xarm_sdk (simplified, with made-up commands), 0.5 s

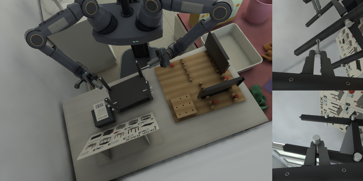R 496 -132 189, 58 78 23, 25 9 -96, 5. L 365 158 189, 60 -77 22, 64 29 -71, 12. Base. Camera 852 252 1092, -34 -17 -93, -5 98 -17
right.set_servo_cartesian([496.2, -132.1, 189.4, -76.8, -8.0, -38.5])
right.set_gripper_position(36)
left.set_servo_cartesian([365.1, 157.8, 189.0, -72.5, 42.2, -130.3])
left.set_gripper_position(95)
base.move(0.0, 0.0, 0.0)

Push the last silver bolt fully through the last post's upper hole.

right.set_servo_cartesian([492.6, -127.4, 190.0, -77.2, -8.1, -38.4])
right.set_gripper_position(3)
left.set_servo_cartesian([368.8, 153.1, 190.1, -72.7, 42.2, -130.5])
left.set_gripper_position(3)
